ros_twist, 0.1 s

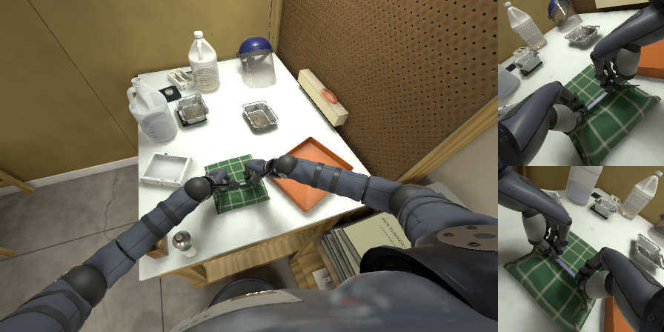R 506 -122 922, -6 24 -97, 94 35 3, 0, tips 14 46 121, 18 55 125, 4 53 124, -12 48 121, -28 50 109. L 502 -37 923, -4 -24 -97, -96 27 -3, 0, tips 16 -52 119, 21 -58 127, 4 -50 123, -13 -47 122, -28 -50 109. Base. Head -15 55. Camera 120 -19 1601, 55 -15 -82, -26 -97 0

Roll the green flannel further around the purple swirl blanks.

right_twist: {linear: {x: 0.022, y: -0.002, z: 0.013}, angular: {x: -0.03, y: 0.13, z: -0.04}}
right_gripper: {position: 0.000}
right_thumb: {thumb_x: 0.000, thumb_y: 0.000, thumb_z: 0.000}
right_index: {index_x: 0.000, index_y: 0.000, index_z: 0.000}
right_middle: {middle_x: 0.000, middle_y: 0.000, middle_z: 0.000}
right_ring: {ring_x: 0.000, ring_y: 0.000, ring_z: 0.000}
right_little: {little_x: 0.000, little_y: 0.000, little_z: 0.000}
left_twist: {linear: {x: 0.017, y: 0.004, z: 0.018}, angular: {x: -0.02, y: 0.19, z: 0.00}}
left_gripper: {position: 0.000}
left_thumb: {thumb_x: 0.000, thumb_y: 0.000, thumb_z: 0.000}
left_index: {index_x: 0.000, index_y: 0.000, index_z: 0.000}
left_middle: {middle_x: 0.000, middle_y: 0.000, middle_z: 0.000}
left_ring: {ring_x: 0.000, ring_y: 0.000, ring_z: 0.000}
left_little: {little_x: 0.000, little_y: 0.000, little_z: 0.000}
cmd_vel: {linear: {x: 0.000, y: 0.000}, angular: {z: 0.00}}
head: {pan: 0.00, tilt: 0.00}
